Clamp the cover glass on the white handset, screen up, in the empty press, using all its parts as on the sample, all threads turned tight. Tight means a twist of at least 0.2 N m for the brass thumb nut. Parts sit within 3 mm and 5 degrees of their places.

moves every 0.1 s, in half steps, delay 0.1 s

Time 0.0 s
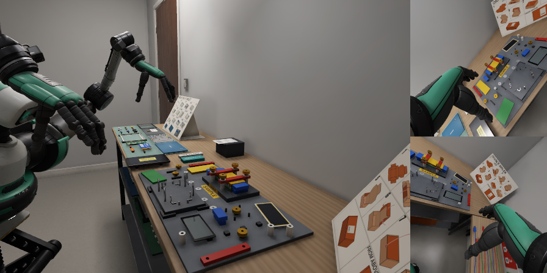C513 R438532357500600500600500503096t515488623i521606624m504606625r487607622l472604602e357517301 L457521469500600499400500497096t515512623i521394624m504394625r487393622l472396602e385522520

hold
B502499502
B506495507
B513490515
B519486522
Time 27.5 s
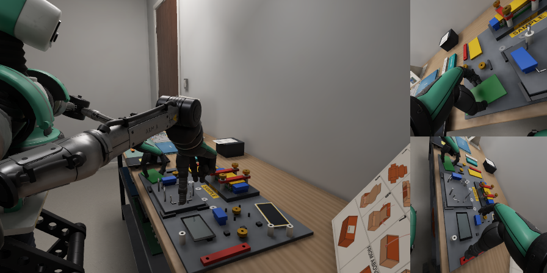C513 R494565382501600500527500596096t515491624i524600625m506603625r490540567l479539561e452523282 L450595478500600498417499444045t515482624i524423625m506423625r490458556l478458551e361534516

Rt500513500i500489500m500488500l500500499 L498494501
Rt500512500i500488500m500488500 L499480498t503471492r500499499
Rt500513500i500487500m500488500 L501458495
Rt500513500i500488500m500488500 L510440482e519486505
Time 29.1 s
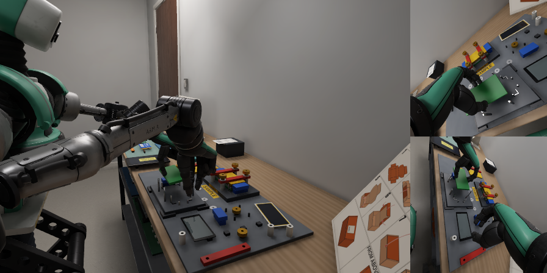C513 R494565381500600500527500596021t515530623i523565625m506565625r490540565l479539559e452523282 L476579435500600498408499460044t515483624i524423625m506423624r490457556l478458551e410541499

L503522494
L500504500
Lt503470492m499512497
hold
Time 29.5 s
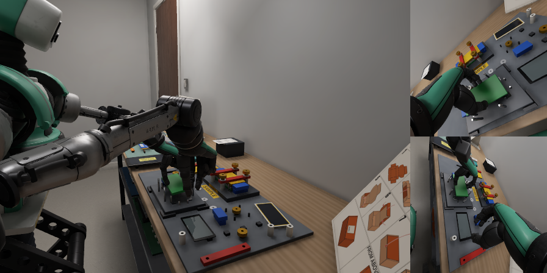C513 R494565382501600500527500596025t515527624i524567626m506567625r490540566l478539560e452523282 L477583434500600499408499461044t515483624i524423625m506423624r490457556l478458551e410543498

L501500502498500501500
L505502504494500506500
L506504506492500510500
L505504504490500511500
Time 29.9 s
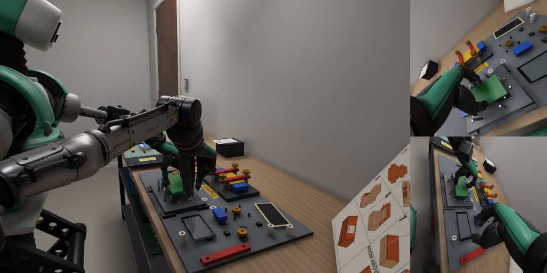C513 R494565382501600500527500596025t515527624i524567626m506567625r490540566l478539560e452523282 L478584434496600495408494461044t515483624i524423625m506423624r490457556l478458551e410543499

L501506502493500509500
L501510502
L500510500
L498510501
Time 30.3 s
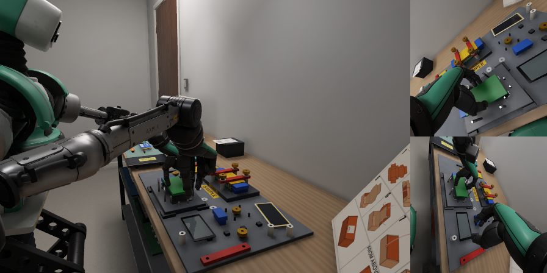C513 R494565382501600500527500596025t515527624i524567626m506567625r490540566l478539560e452523282 L478586435492599492409490461044t515483624i524423625m506423624r490457556l478458551e410544499

L498510501
L500508500
L500508500
L500508500
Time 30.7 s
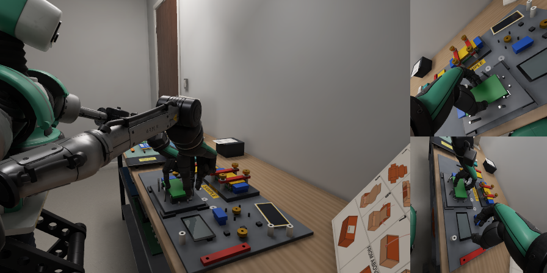C513 R494565382501600500527500596025t515527624i524567626m506567625r490540566l478539560e452523282 L478588435492599492409490461044t515483624i524423625m506423624r490457556l478458551e409544499

L498508501
L498508501
L498508501
L500508500
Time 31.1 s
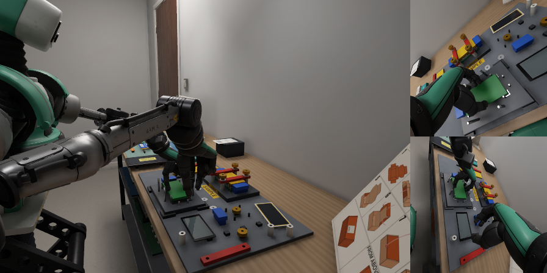C513 R494565382501600500527500596025t515527624i524567626m506567625r490540566l478539560e452523282 L478590435492599492409490461044t515483624i524423625m506423624r490457556l478458551e409545499

L500508500t501484497i500506499m500506499
L500508500t501500500i500501500m500501500
L500506500t500501500i500499500m500499500
Lt500502500i500498500m500498500
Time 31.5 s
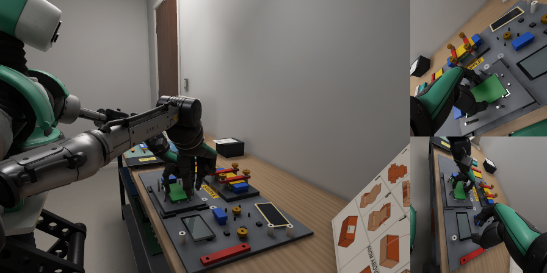C513 R494565382501600500527500596025t515527624i524567626m506567625r490540566l478539560e452523282 L478592435492599492409490461047t515484624i524422625m506422625r490457556l478458551e408546499

L500500500498500501500t500502500i500497500m500497500
Lt500503500i500497500m500497500
Lt500505500
R493512495 L498480501t500510499i500495500m500494500r500502502l500501502
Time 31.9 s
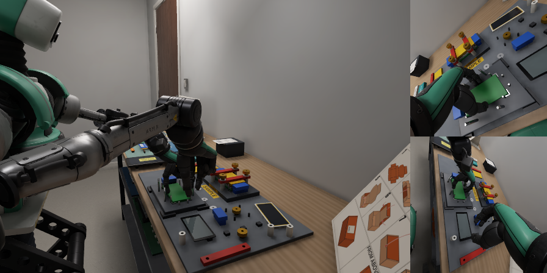C513 R494565382501600500527500596025t515527624i524567626m506567625r490540566l478539560e452523282 L478592435492599492409489461052t515487624i524419625m506420625r490457556l478458551e408546499

R481534488 L499444505t500510500i500493501m500490501r500501504l501502503e507472505
R476560482 L503420521502508499500t500505500i500495500m500493500r500503505l501502506e497458518
R476576482 L508414549501526497500t500500501i500498500m500498500r500501506l500500504e471454538
R481580488 L509432576501540497500t500498500r500500504l500500503e441460550
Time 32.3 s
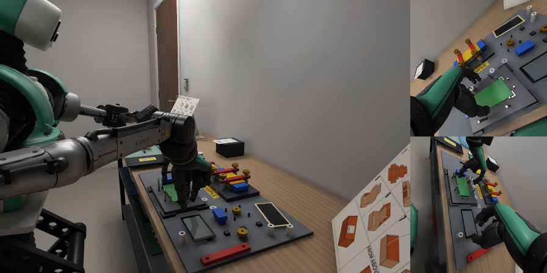C513 R490576378501600500527500596025t515527624i524567626m506567625r490540566l478539560e448520279 L479577440492599493406490468067t515495624i524414625m506412625r490460561l478460556e406539503

R491572496 L514456599501548495500r500499503l500500502e424470552
R497548499 L518474610501550495500r500500502e418476546
R500524500 L517484613501550495500r500500502l500500501
R500504500 L516482611500552493500l500500501
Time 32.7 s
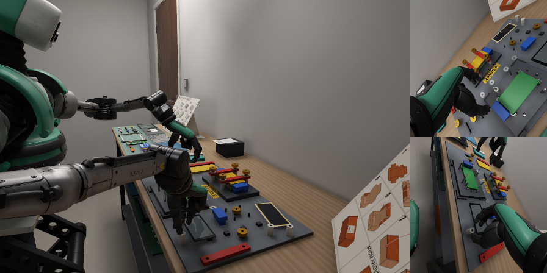C513 R488587378501600500527500596025t515527624i524567626m506567625r490540566l478539560e448521280 L483570462494600496400495503065t515493624i524413625m506413625r490460565l478460558e391533512

L514486610500552493500r500500501
L515486612501552495500
L516486611501552495500l501501501
L517484604500550493500
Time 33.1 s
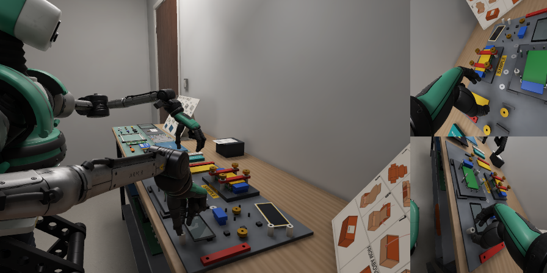C513 R488587378501600500527500596025t515527624i524567626m506567625r490540566l478539560e448521280 L486567486498600498408499539065t515493624i524413625m506413625r490460566l478460559e385532514

L514488591501544495500
L510490564501532495500
L505494527
L500498507502504499500
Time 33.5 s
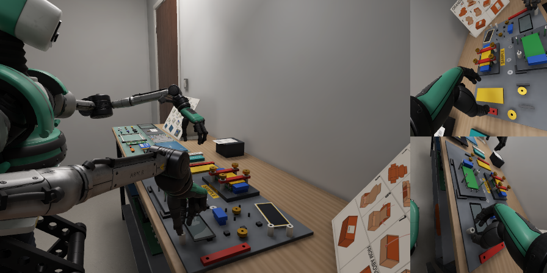C513 R488587378501600500527500596025t515527624i524567626m506567625r490540566l478539560e448521280 L489565500502600498419503559065t515493624i524413625m506413625r490460566l479461560e388532513

hold
hold
R499514498
R498528497t500502500i500497500m500497500
